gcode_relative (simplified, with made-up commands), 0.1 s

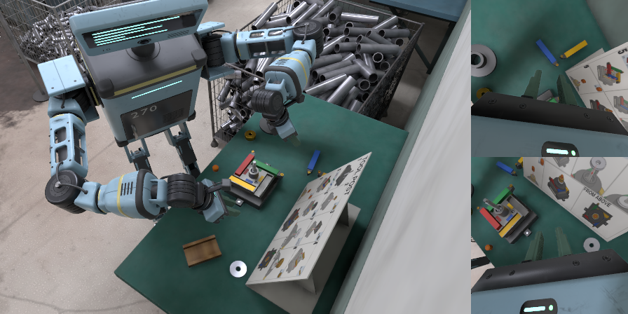R 576 40 149, 10 64 -76, 99 -15 0, 25. L 456 341 172, 14 49 -86, 96 -27 0, 32. Base. Camera 1042 -206 1003, -56 31 -76, 49 87 -1

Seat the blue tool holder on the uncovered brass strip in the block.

T2 G91 G1 X2.2 Y10.9 Z-3.4 A-0.5 B0.1 C5.2 S32.2
